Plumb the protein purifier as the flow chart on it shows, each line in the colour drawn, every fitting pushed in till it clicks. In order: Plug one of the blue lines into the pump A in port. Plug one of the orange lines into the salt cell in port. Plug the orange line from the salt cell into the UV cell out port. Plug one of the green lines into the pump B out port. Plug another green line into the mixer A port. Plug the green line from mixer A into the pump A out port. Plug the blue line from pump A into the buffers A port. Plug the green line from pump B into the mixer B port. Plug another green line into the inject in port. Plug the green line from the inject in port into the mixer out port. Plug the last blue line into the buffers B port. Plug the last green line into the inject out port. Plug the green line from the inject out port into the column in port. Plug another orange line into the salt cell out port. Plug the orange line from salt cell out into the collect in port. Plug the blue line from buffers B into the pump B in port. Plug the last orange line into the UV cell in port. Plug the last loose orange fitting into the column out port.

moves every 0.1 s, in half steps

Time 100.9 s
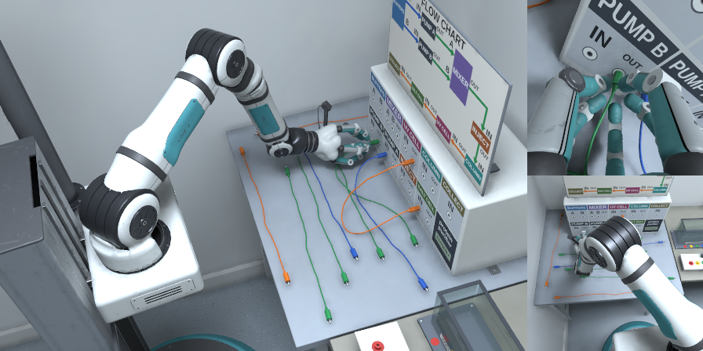C546 R539781541590538523513526404024t500480645i519494646m512516645r488516646l481494646e458665490

R478478497493496534500t500498501l498499501
R478476501492488531500m501501501
R479476508489480526500r499501500
R477474513489474522500i501500501l499500500
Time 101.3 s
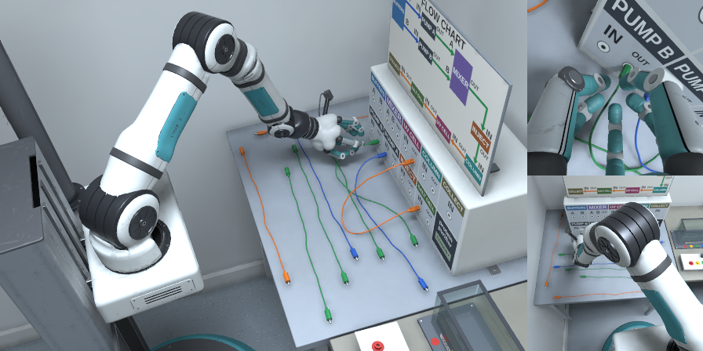C546 R534778542578557525514523404028t500478646i520493646m513518647r488517647l480493646e455653483

R476474515488470517500
R478476516489468515500
R479480518489466515500
R479484520489466513500
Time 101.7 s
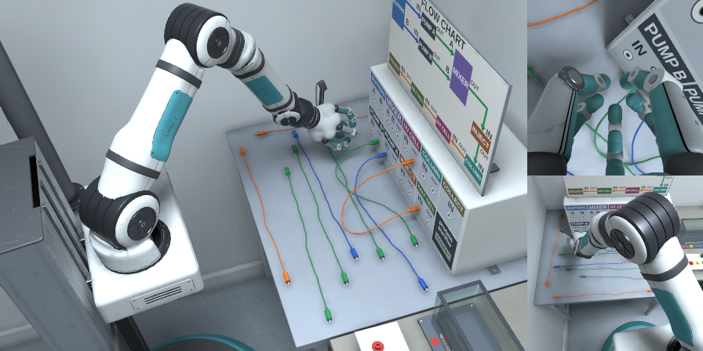C546 R529774546563569536533518407028t500478646i521493647m513518647r487518646l479493646e454645477

R478488522487466513500
R478492522487466513500
R480496523488466511500
R480498523489466509500t500501500i498501500m499499500r501499500l501500500
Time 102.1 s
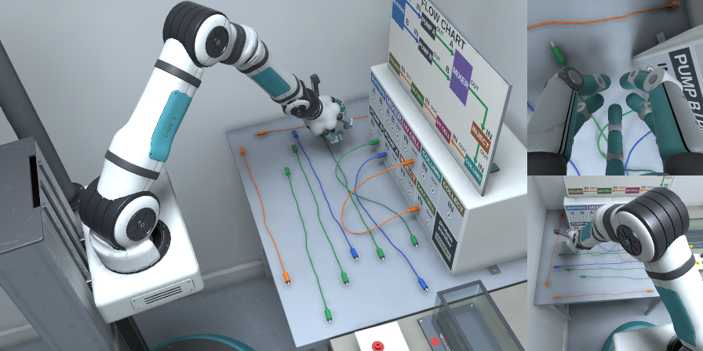C546 R524772552546578543555513417028t500478646i521493647m513518647r487518646l479493646e455644475

R480500523487466508500t500502499i496501498m498497498r502497498l503501498
R482502522487466508500t500508497i488504494m493490494r507490495l511504495
R484508518485466508500t500501500i499500500m499499500r501499500l501500500
R484510516485466508500t500504498i494502497m496495497r503495497l505502497
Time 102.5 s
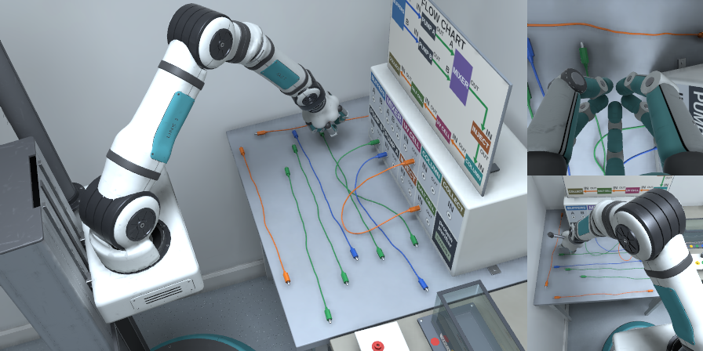C546 R519774557527586543576508435016t500483645i514495644m509512643r491512644l485495644e456646476

R484510516485466508500t500497502i505499503m503504503r497504503l495498503
R484510516485466508500t500501500i498501500m499499500r501499500l501500500
R485510514485466506500t500506497i492503496m496494496r505494496l508502496
R488512511485466506500t500499501i503499501m502503501r499502501l498499501
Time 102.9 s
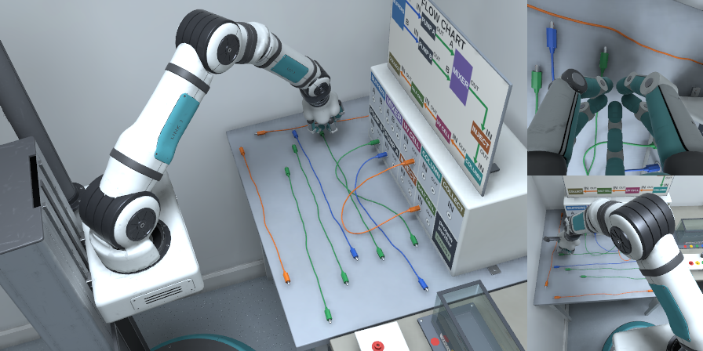C546 R515777561512592538590506456015t500483645i514496644m508512644r491512644l485495644e459651479

R494514506485466506500l496499503
R497514503484466505500t500495503m504506504
R498514499484468505500r498503502
R498512499486474504500
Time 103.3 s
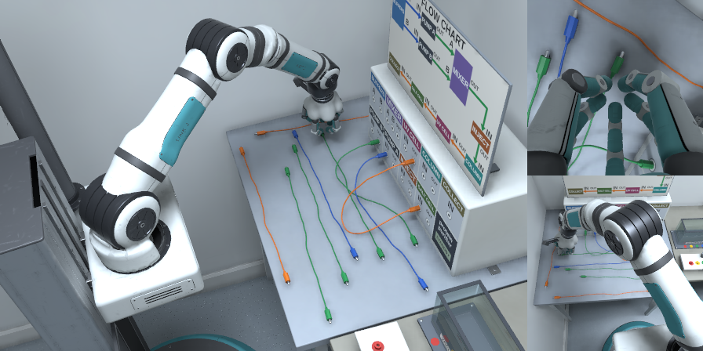C546 R514781562500596527598506480023t500481647i518494646m511516647r489515646l482494647e462658482

R500508500491482503500
R500504500495488503500
R499500497497494501500
hold
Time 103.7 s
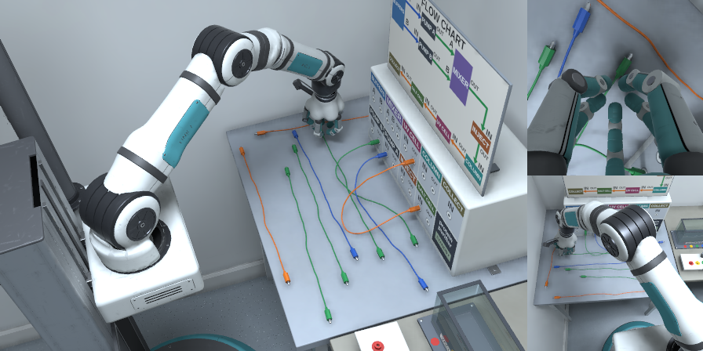C546 R514782562495597522599507489024t500480647i519494646m512516647r488516647l481494647e463662484

hold
hold
R497512514500496500500
R495526528500492500500
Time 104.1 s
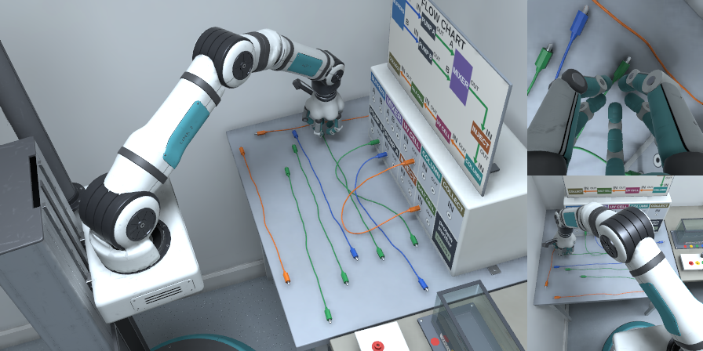C546 R514784564495597522599507492024t500480647i519494646m512516647r488516647l481494647e463664485

R494532525
R497528516
R498520506501500498500
R498514499
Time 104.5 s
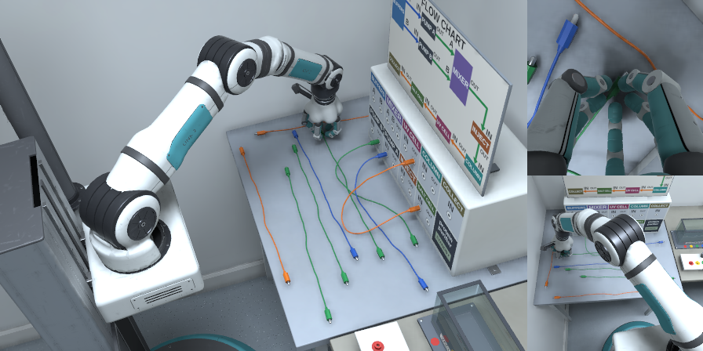C546 R513790568495598521600507493024t500480647i519494646m512516647r488516647l481494647e464671488

R499510497
R498508499
R497508501i501500501
R496508505i502500502
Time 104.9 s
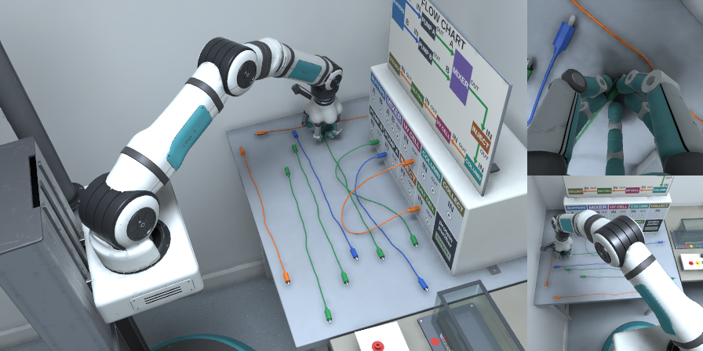C546 R513791569495597522600506493024t500480647i516494644m512516647r488516647l481494647e464672489

R494506506
R494506504502500501500t500502500m499498500r501498500l501500500
R496506499511500504500t500502499i501500500m499498499r501498499l502501499
R498502493523500506500t500505498i495502497m496494497r504495497l506502497
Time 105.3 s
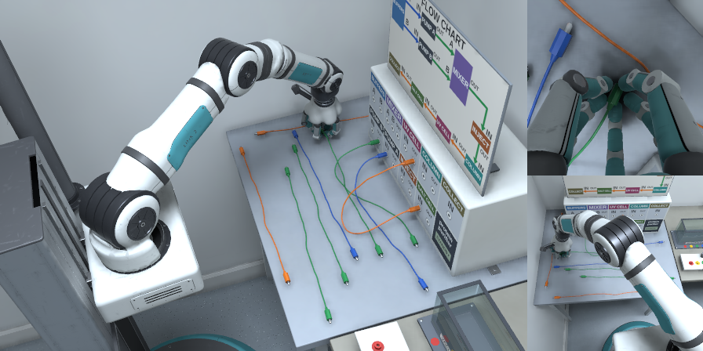C546 R513792570493596528599509494020t500482646i519494646m511515646r490514646l484495646e464672489

R499502491531500508500t500506497i492503495m495493495r504494496l508503496
R501500492531500508500t500504498i493502497m496495497r503495497l506502497
R501494492525500506500t500504498i493502497m497495497r503494497l506503497
R500490494518500504500i493502497m497495497r503495497l506503497
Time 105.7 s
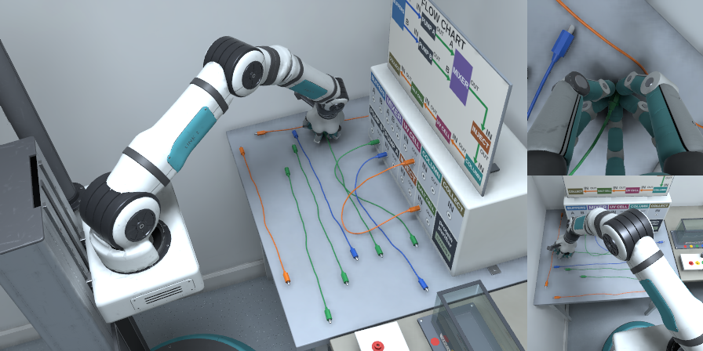C546 R513792569489588546599515496011t500486644i514495644m508510644r493511644l487495644e467669484

R501488496510500501500i494502497
R501490496i496501498
R499486497504500501500r502496498
R499480496508500503500l505502497
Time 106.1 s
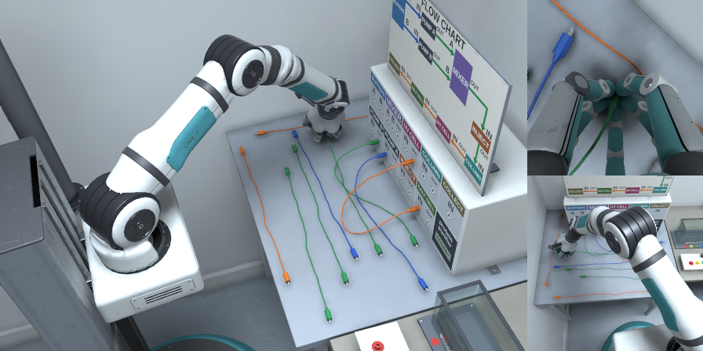C546 R513789569488586550599516497010t500486644i514495644m508510644r493511643l488495644e468667483

R499470496514500503500
R499464496516500503500
R499474496509500503500m496497497
R499490496504500501500
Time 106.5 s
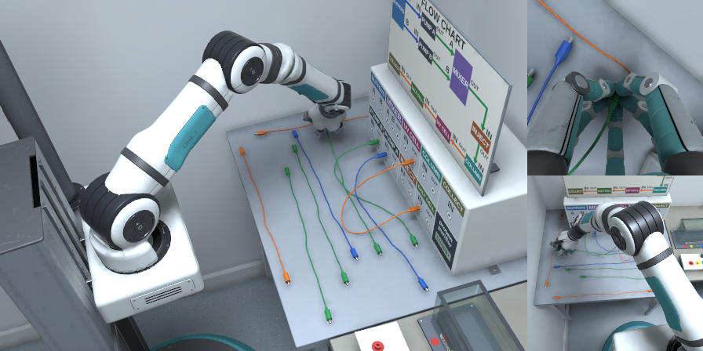C546 R513784569486581557598518498010t500486644i514495644m507510643r493511643l488495644e468663480

R499498497
hold
Rr502497498
hold
R497496497500502500500t500507496i491503494m494492494r506492495l511504493
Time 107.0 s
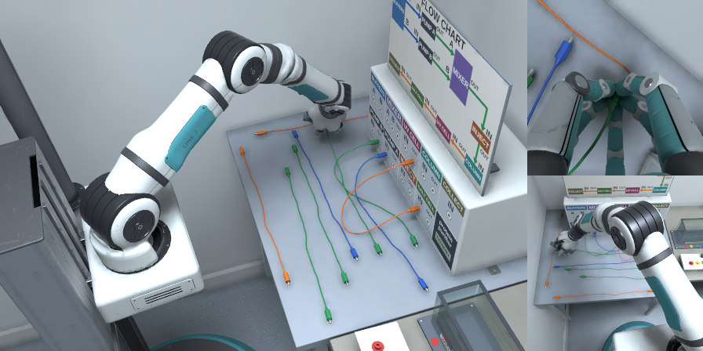C546 R513784569486581557598518498010t500487644i514495644m507510643r493511643l488495644e468664480

R497494495499506497500t500514491i481506487m488484487r511484487l520507486
R499488491497510497500t500515490i479507486m486482485r512482486l522508484
R502482488493518496500t500515490i479507485m486482484r512482485l522508484
R504476482492526493500t500516489m486481483l522509483
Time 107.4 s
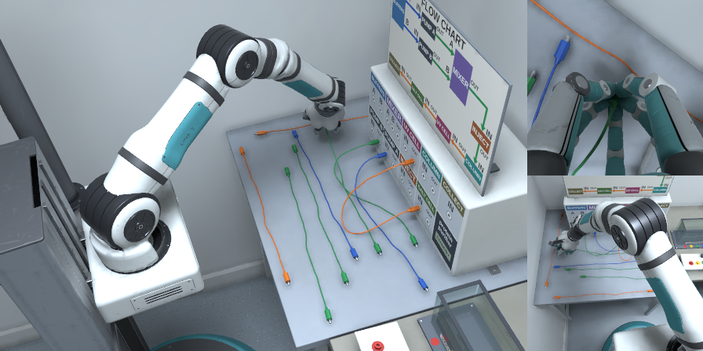C546 R514781567495583555598515487007t500488643i512496643m507509643r494509642l489495643e466659479

R508474475492530491500i479507484r512482485
R513472468495534490500
R516472465495536490500
R518472464497534489500
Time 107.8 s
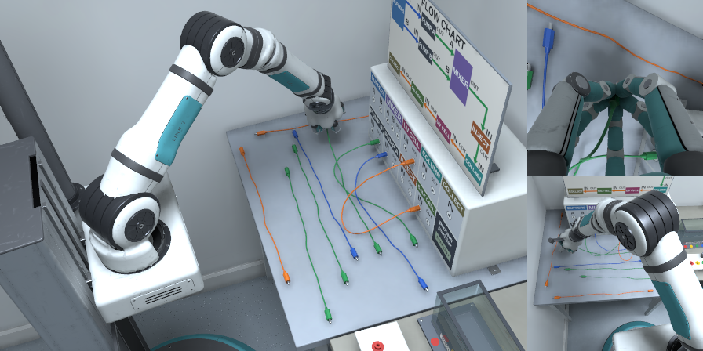C546 R517776561515585551592507462007t500488643i512496643m507509643r494509642l490495643e461650477

R519474462499534489500
R518474460499534489500
R517474461502534488500
R517474461504534487500
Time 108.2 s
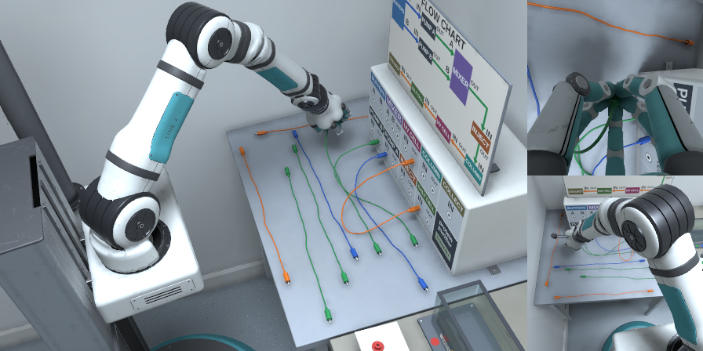C546 R522770553534582545579500439007t500488643i512496643m507509643r494509642l490495643e456643473

R516476457504534487500
R517476455507532485500
R518474458509532484500
R520474460511532485500
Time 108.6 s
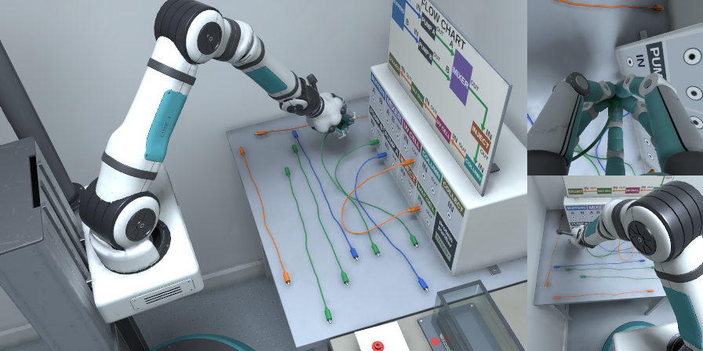C546 R527764544553575539562497421007t500488643i512496643m507509643r494509642l490495643e452638471

R520476460514530484500
R517476461514528484500
R518476464516528484500
R520476465516528482500
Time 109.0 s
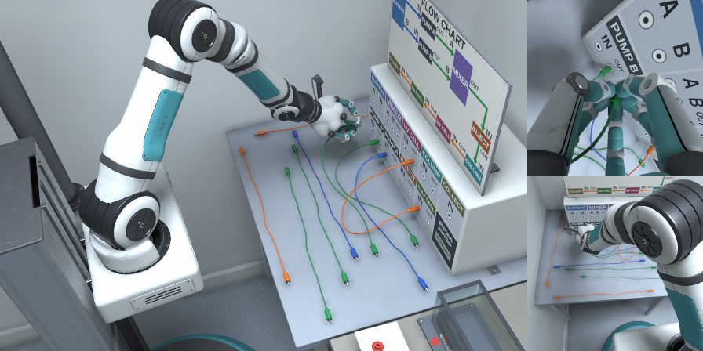C546 R532759536570563534543501410007t500488643i512496643m507509643r494509642l490495643e451636469

R520478465519526481500
R519480468521524482500
R521484475521522482500
R522490484523520480500
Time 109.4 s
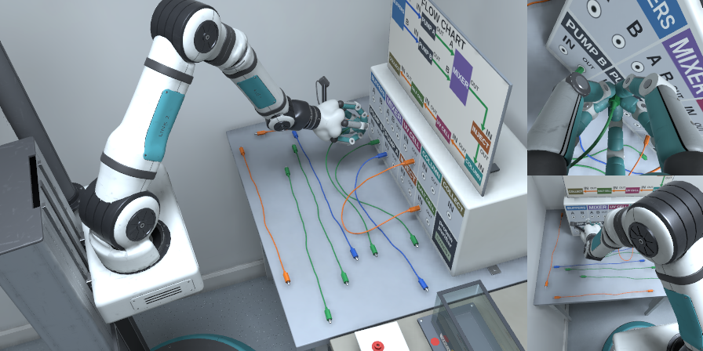C546 R538755530583548529527510404007t500488643i512496643m507509643r494509642l490495643e451637471

R523498495525520481500
R523502501525516481500
R520502503523512480500
R516502501520510484500
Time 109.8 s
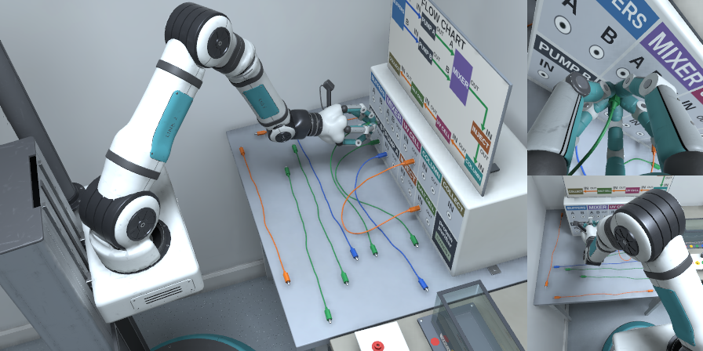C546 R543755531591531526519525405007t500488643i512496643m507509643r494509642l490495643e455645476

R511500499514506490500
R506498500508502494500
R503498499505502497500
Rm486480482r512483486l521510483
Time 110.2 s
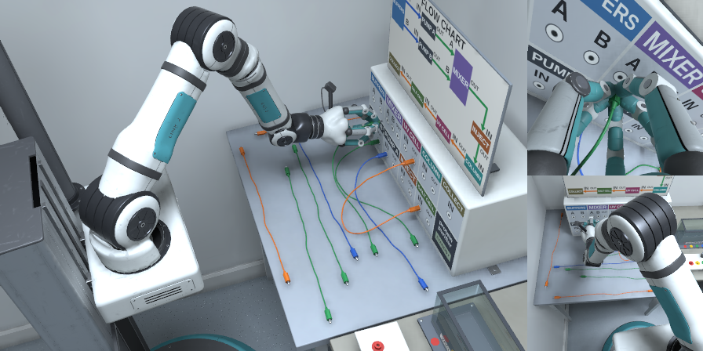C546 R544755531593526526518530406007t500488643i512496643m507509643r494509642l490495643e457648479

R499498497
hold
hold
R505498497499498502500
R513496498499498504500
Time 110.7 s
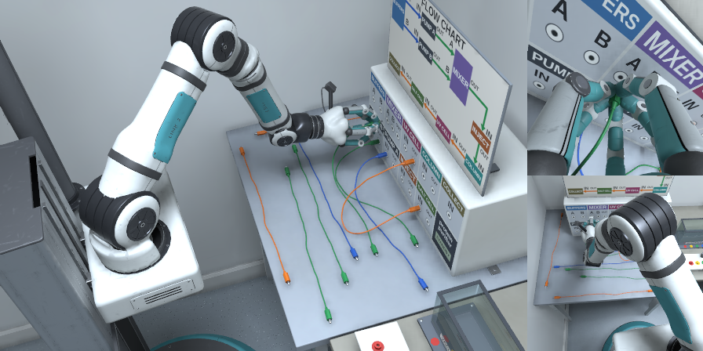C546 R544755531593526526518530406007t500488643i512496643m507509643r494509643l489496643e457648478

R517496499499498504500
R515496501
R510498501499500502500
R508498501
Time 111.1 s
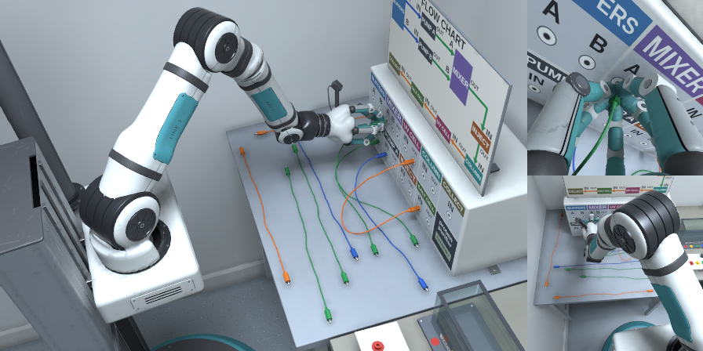C546 R548755532592528527518529406007t500488643i512496643m507509643r494509643l489496643e458648477

R506496500
hold
hold
hold
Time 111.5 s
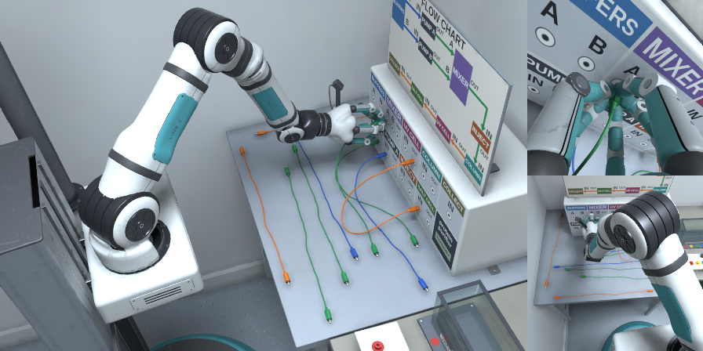C546 R548755532592529526518529406007t500488643i512496643m507509643r494509643l489496643e458648477

R503498499502500494500t500519486i475508480m483476476r514479481l526510479
R504500499504500489500t500524482i469510473m480472469r518474474l531512472
R504500499504500487500t500524481i468510472m480471468r518473473l532512470
R507500498504500489500i468510471m480471467
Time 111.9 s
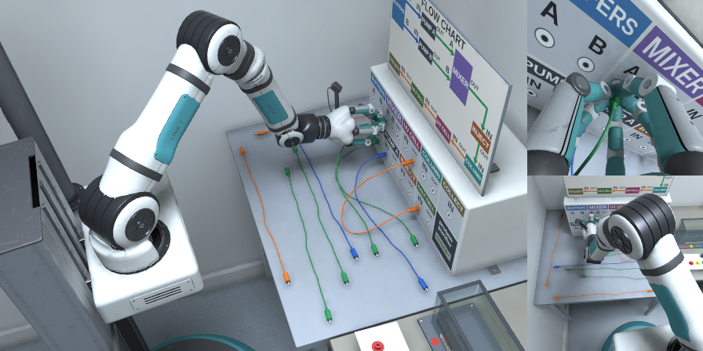C546 R549755532593524527519530406006t500489643i512496643m506509643r494509642l490496643e459651479

R511498499503500492500
R513498500
R515498501
R516498501
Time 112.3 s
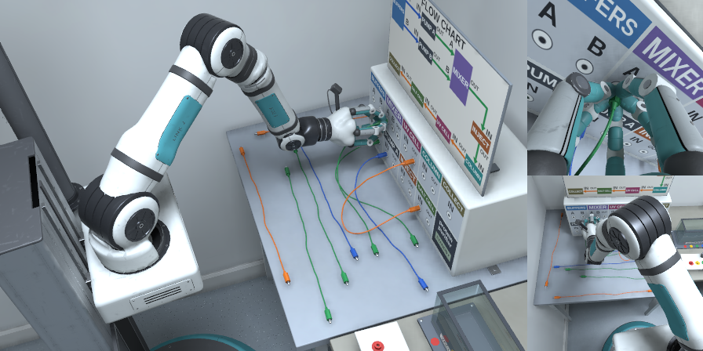C546 R550756532594519527521530407006t500489643i511496643m506509642r494509642l490496642e460653479

R516498501
R520500503
R520500503i468510470m480472469r519473470l532512469
R520502503
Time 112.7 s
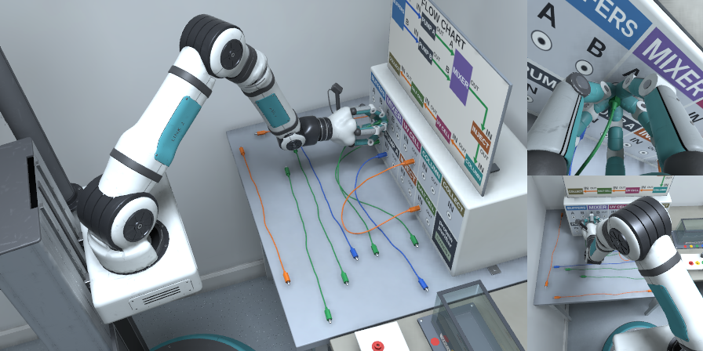C546 R550756532594519527521530407006t500489643i511496642m506509642r494509642l490496642e461653480

hold
R520502503
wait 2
R511500499
R503498497t500518487i474508479m484478479r515478480l526509479
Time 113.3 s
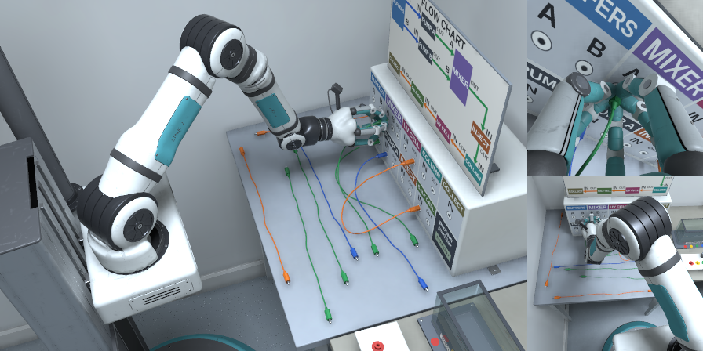C546 R550756532594519527521530407006t500489643i511496642m506509642r494509642l490496642e461653480

R501498496t500507496i490503494m494492494r506492494l510504494
R501498496t500500499i500501500m499500500r501500500l500501500
R501498498t500500499i500500499m500501500r500501500l500501500
R501498498t500500499i500500499l500500499
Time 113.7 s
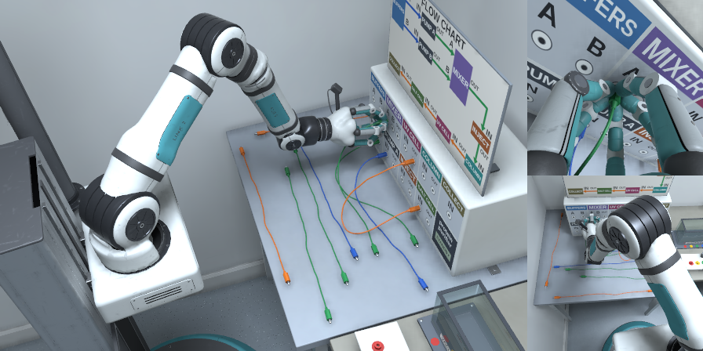C546 R550755532594519527521530407010t500486643i513496644m507510643r494510643l488495643e460653480

R499498497t500500499i500500499m500500499r500500499l500500499
R497498495t500499499i501500499m501501499r499501499l499500499
R491498495
R487498494
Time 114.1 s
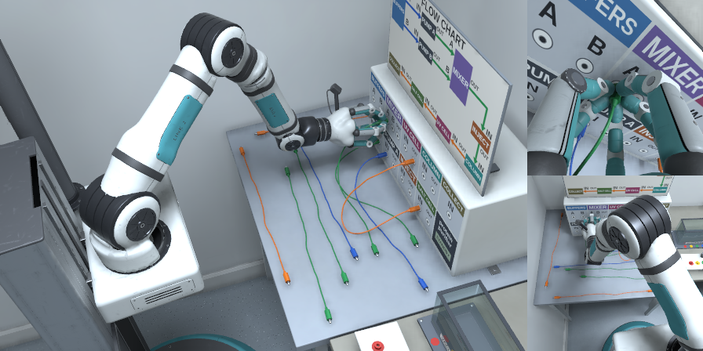C546 R549756532594519527521530407013t500485643i515495643m508511642r493511642l487495642e460653480

R482496492
R479494493
R483494494499502504500t500500501
R489494496495502509500t500498502i502499502m502502502r498502502l497499502
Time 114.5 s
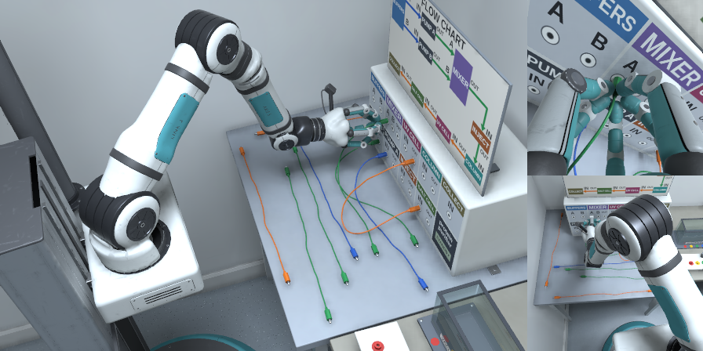C546 R545755531594522526519530406013t500485643i515495642m509512642r493512642l487495642e458651479

R487490494491504516500t500495503i504499503m503504503r496504503l494499503
R484484492490504524500t500495503i505498504m504505504r496505504l493498504
R479480493490504530500t500495502i504498502m503504502r496504503
R474480489493504534500i503499501m502503501r498503502l496499501
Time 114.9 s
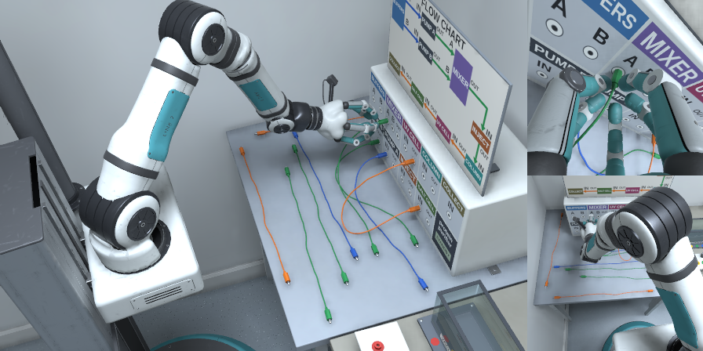C546 R541753530589541521511525404025t500479646i520494646m512516646r488516646l481493646e453642475

R461480483497504535500i502499501m501502501r498502501l498500501
R448482472498508531500
R431486460500514525500
R422490451501520522500
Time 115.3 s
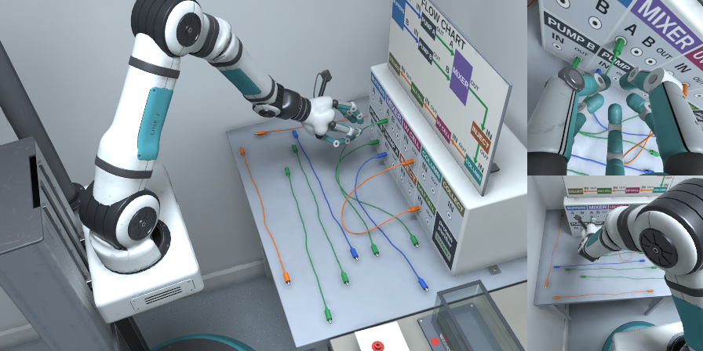C546 R528750523579559515498526404028t500478646i521493647m513518647r487518646l479493647e445631467

R428494442500524519500
R445500437500528519500
R472510432501532517500
R496516431501534515500
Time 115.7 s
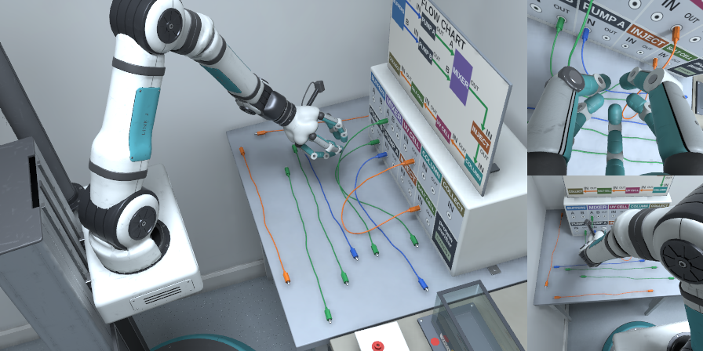C546 R519752509572569499474525407028t500478646i521493647m513518647r487518646l479493647e439626461

R510520432502534513500
R516520432502534513500
R518520432502536513500
R520520435504536514500
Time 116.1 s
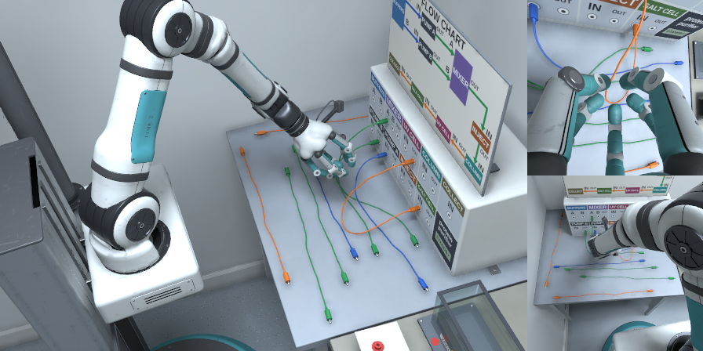C546 R522757494562576483448523418028t500478646i521493647m513518647r487518646l479493647e443626460

R517518436504536512500
R516518438504536512500t500501500i498501500m499498500r501499500l502500500
R516518438506534513500t500502499i496501498m498497498r502498498l504501498
R516518438507534511500t500508497i488504494m493490494r507491495l512504494
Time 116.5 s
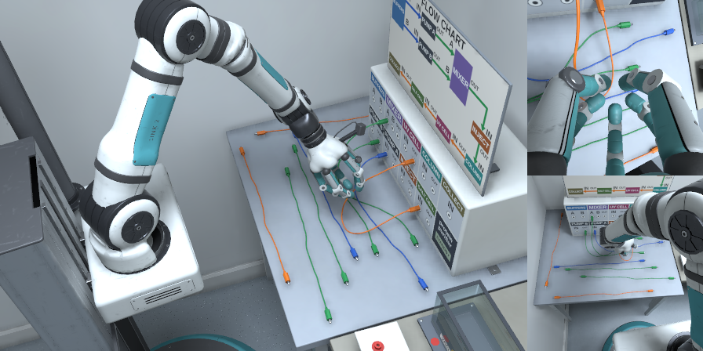C546 R526761481548583471427520435025t500479646i519494646m512516646r488517645l481494646e449628458

R517518442507534511500t500500501i499500500m499500500r500500501l501500500
R518520445509534511500t500504498i494502497m496495497r504495497l507502497
R522524453511534510500t500497502i505499503m503504503r497504503l495498503
R525528462511534510500i504499502r498502502
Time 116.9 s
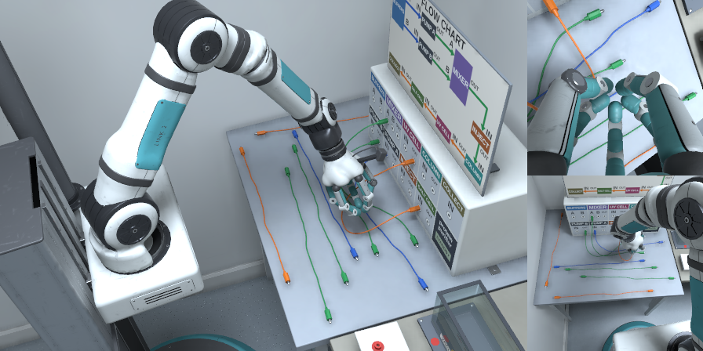C546 R530767470533589467411518458019t500482645i515495645m510513645r490514645l485495645e456631455

R530532472511534510500
R535536478513534511500
R532538481516532509500
R529536482516530509500
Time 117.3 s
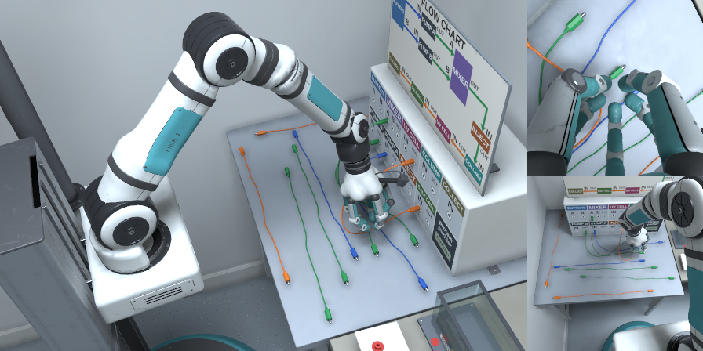C546 R537776466517594470402513484024t500480647i519494646m511516646r488516647l482494646e466638453

R521534486516528509500
R513530492516526509500
R506520496511518506500
R501512496507510504500
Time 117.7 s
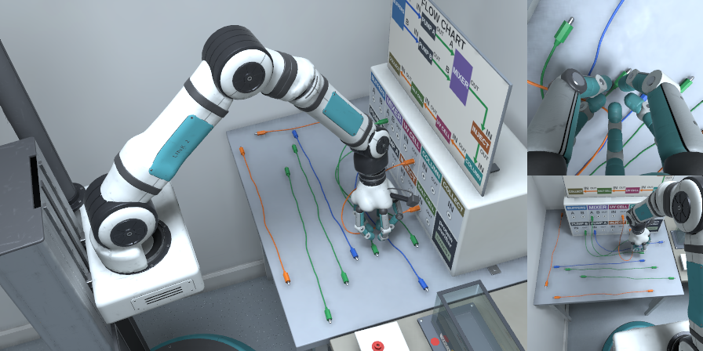C546 R539782464507597477400508501024t500480647i519494646m512516646r488516647l481494647e473644451

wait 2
R499498497
hold
R498498499
R492494504
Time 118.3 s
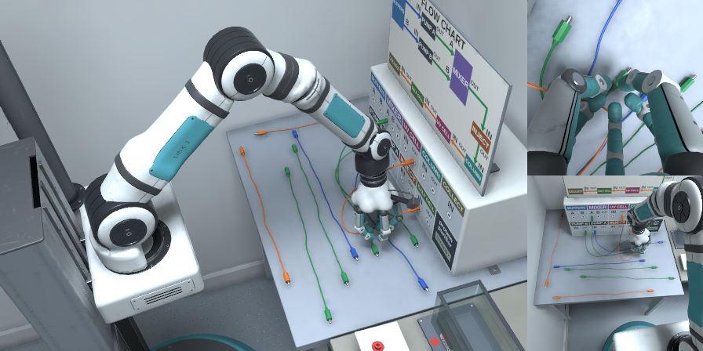C546 R539782465506597478400507502024t500480647i519494646m512516646r488516647l481494647e474644451

R485490512
R478482522501502498500
R473478529
R477480524
